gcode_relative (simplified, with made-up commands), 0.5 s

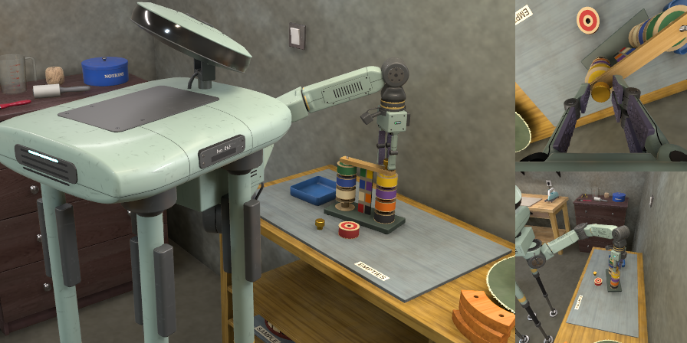R 750 -123 207, 0 0 -100, 64 77 0, 34. Base. Camera -832 -916 866, 73 58 -37, 62 -79 0

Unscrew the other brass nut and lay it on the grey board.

G91 G1 X0.0 Y0.0 Z0.0 A0.0 B0.0 C0.3 S19.5
